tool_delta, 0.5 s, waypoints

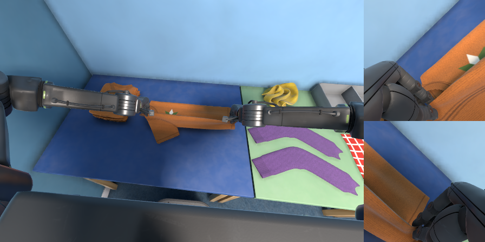R 218 554 359, -1 100 0, 11 0 99, 0, tips 12 31 104, 18 41 105, 3 41 105, -10 38 102, -23 40 92. L -159 554 399, 0 100 0, -11 0 -99, 0, tips 13 -30 105, 18 -42 106, 3 -41 106, -11 -38 102, -24 -40 92. Base. Head 4 57. Camera 1411, 0 84 54, 100 0 0

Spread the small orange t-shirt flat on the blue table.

R500528471501500500500t507538476i496478488m502491494r500500500l500501500 L500472471498500500500t506458474i496523487m501512493l500499500 B500500500
